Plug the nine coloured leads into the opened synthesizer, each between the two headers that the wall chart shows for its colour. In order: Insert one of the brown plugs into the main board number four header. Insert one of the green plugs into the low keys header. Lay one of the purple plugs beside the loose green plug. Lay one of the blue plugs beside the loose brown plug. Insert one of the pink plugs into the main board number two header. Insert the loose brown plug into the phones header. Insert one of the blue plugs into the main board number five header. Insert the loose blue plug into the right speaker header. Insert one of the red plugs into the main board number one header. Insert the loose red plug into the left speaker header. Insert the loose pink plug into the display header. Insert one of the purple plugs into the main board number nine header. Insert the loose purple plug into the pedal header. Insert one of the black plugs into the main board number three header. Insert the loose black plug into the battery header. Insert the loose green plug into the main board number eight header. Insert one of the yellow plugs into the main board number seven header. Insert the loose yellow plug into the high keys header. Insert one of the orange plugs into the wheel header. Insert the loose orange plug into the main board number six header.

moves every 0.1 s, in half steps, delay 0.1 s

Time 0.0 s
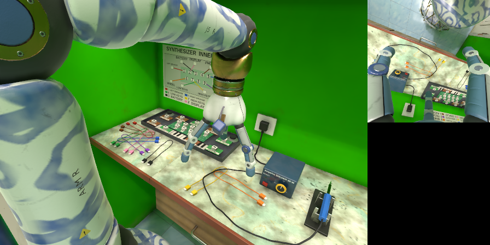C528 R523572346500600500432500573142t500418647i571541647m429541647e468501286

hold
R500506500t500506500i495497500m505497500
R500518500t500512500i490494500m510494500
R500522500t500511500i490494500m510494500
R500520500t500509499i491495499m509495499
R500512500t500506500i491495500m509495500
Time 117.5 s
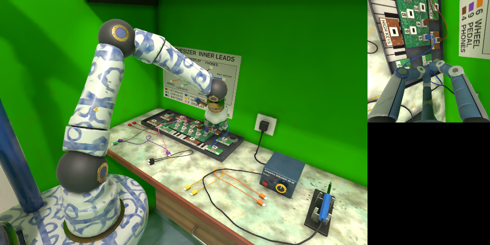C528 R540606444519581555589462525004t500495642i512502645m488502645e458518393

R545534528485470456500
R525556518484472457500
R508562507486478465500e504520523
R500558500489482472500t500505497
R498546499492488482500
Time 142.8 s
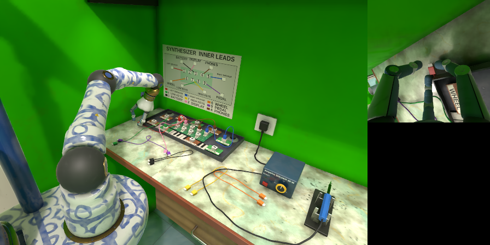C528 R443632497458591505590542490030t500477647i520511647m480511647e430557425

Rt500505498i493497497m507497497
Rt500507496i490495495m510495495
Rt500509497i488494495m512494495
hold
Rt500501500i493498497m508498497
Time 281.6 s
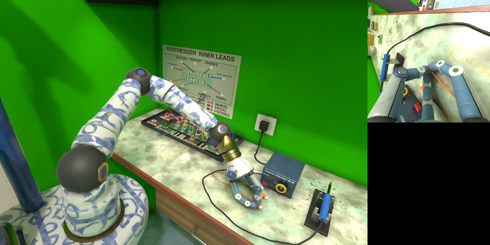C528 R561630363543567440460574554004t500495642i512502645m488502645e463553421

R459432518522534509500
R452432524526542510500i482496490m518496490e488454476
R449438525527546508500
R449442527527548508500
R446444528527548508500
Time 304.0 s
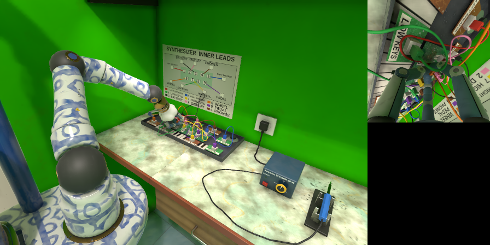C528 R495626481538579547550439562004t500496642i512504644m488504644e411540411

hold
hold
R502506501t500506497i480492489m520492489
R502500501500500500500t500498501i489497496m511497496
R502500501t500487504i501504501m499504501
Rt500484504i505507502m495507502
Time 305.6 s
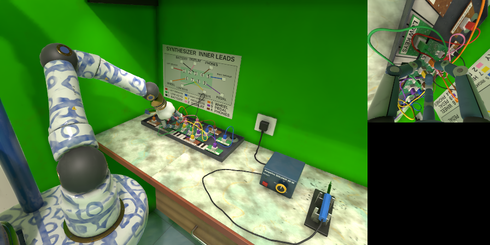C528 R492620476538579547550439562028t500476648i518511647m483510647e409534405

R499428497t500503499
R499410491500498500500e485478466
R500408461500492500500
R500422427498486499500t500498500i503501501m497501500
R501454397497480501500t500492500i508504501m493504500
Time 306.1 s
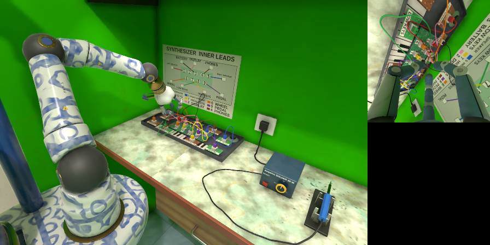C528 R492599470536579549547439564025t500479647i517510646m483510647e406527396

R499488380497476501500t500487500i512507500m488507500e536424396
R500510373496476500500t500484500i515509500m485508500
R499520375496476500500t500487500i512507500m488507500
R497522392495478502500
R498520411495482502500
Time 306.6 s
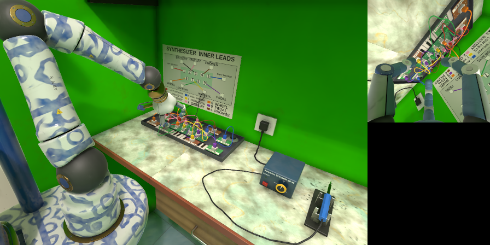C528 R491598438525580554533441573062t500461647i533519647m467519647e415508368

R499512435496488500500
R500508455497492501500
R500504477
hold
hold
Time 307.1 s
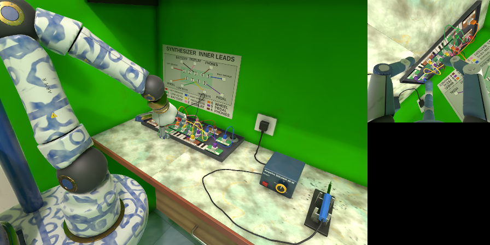C528 R490600426519582555527442577066t500459647i535520647m465521647e416506361

R500500500
hold
hold
hold
hold
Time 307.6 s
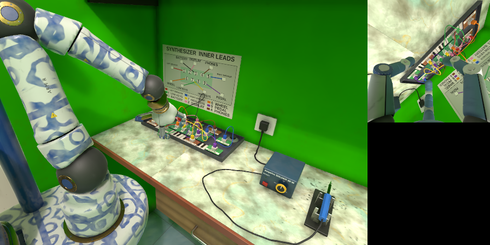C528 R490600426519582554527442577066t500459647i535520647m465521647e416506361

hold
hold
hold
hold
hold
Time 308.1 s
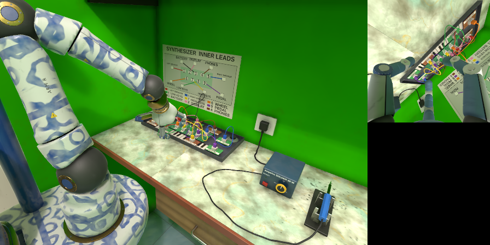C528 R490600426519582554527442577066t500459647i535520647m465521647e416506361

done
